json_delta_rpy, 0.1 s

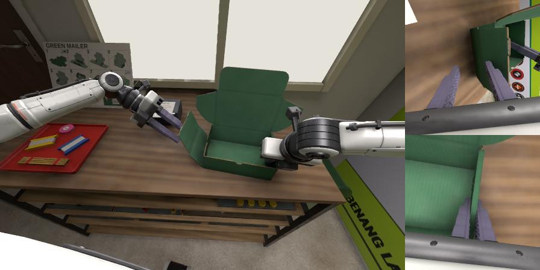R 496 -135 33, 45 1 -89, 3 -100 0, 9. L 498 184 79, 3 -76 -65, 2 -65 76, 52. Base. Camera 148 20 460, 69 17 -71, 24 -97 0

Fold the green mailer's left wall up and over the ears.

{"right": {"grip": 0.00}, "left": {"position": {"x": 0.3, "y": -4.0, "z": 0.0}, "grip": 0.55}}
